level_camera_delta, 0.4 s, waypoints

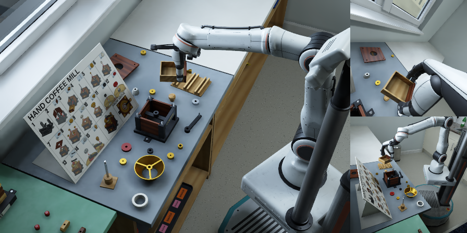R 11 1222 1345, -3 100 2, 1 -2 100, 75, tips 22 18 177, 33 114 178, 9 114 178, -14 61 80, -31 59 72. Base. Camera 1389, 0 74 67, 100 1 0

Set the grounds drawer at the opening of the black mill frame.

R554514345498544498485t501520498i499490499m500490498r500500500l501500501 B500500500
